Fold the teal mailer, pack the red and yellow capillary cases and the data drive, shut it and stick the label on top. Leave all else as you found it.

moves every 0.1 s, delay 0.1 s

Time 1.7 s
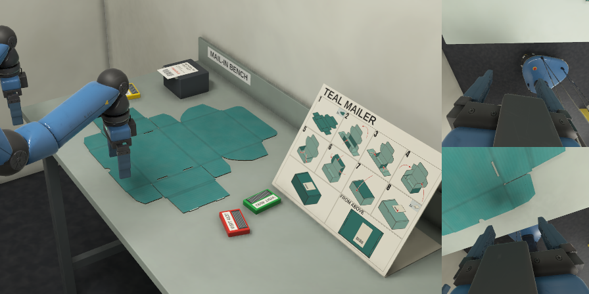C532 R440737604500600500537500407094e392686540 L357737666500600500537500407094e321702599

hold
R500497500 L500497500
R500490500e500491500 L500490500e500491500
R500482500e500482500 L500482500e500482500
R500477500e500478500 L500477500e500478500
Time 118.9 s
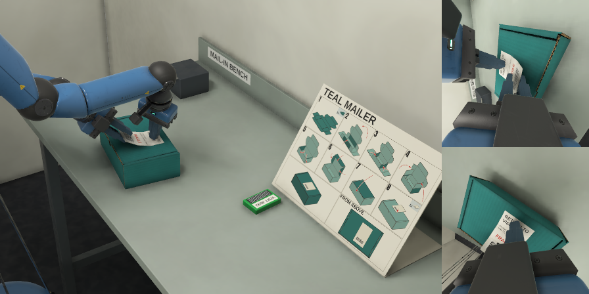C532 R458739643486594531588526461000e400676580 L441734635565570529436571471014e332688654

L476478506499500503500
R498501498 L472479519498500504500
R495495497 L473485535497500506500
R487493494 L474490545497499507500
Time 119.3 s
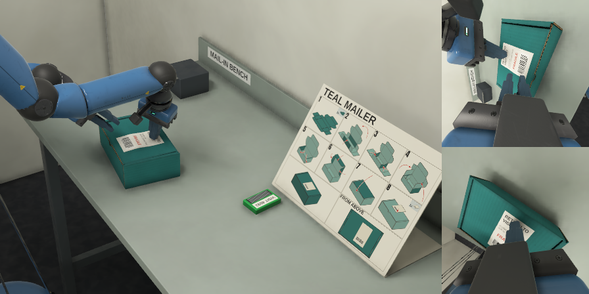C532 R458738642486594531588526461000e399677580 L430725640561574527432567470014e321688660

R478495490 L474491546497499507500
R478501489 L474492545497500507500
R486506493 L475492544498500507500
R495508497 L479493537498499506500
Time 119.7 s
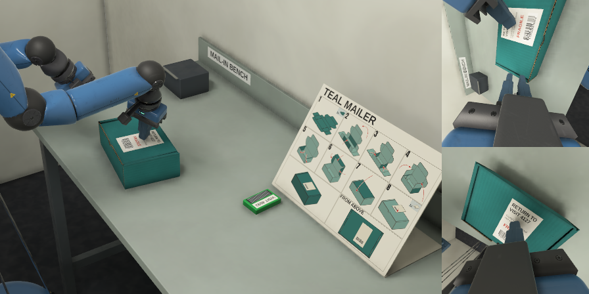C532 R451737639486594531588526461000e393681576 L420722658554581523426559467014e311687660

R499508499 L486495526499499504500
R501505500 L493498516500500503500
R501505500 L498500507500500501500
R499501499
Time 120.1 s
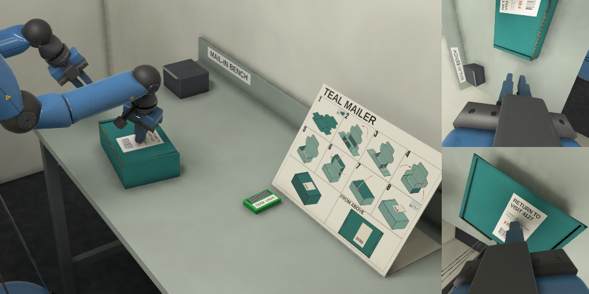C532 R449739638486594531588526461000e392681575 L413719670548585522422553465014e306686657

R495496498
R488493494
R479495490
R478500490
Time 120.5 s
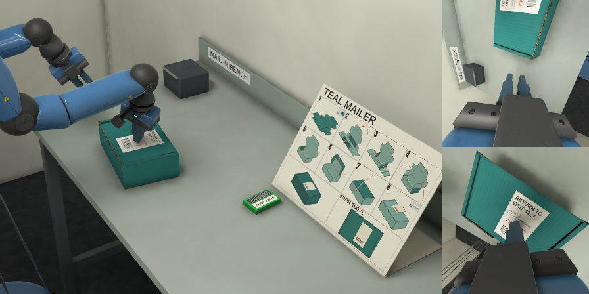C532 R446737637486594531588526461000e386684572 L413719670548585522423553465014e306686657

R486506494 L499499499
R495508498
R499508500
R501505501
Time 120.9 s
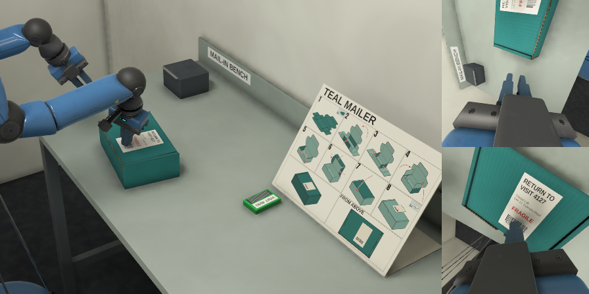C532 R440739634486594531588526461000e383685570 L413719670548585522423553465014e307686657

hold
hold
hold
hold
L502500502
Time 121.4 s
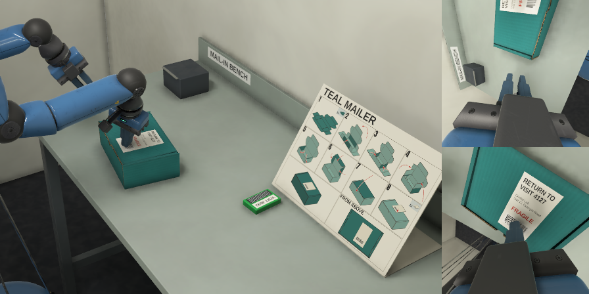C532 R440739634486594531588526461000e384685570 L413719670548585522423553465014e307686657

hold
L502501501
hold
hold
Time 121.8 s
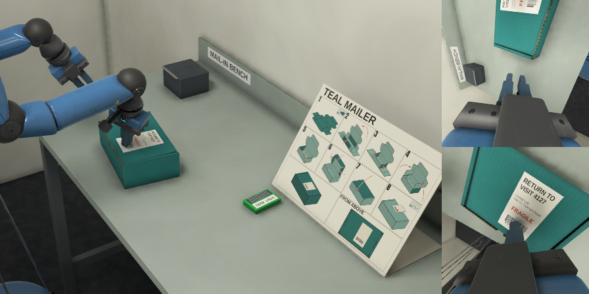C532 R440739634486594531588526461000e384685570 L413719670548585522423553465014e307686657

R501499501500500500540 L501500500500500500540
R501491500500500500540 L501500500500500500540
R502478496501500499540 L500500500500500500540
R504469489501500498540 L500500500500500500540
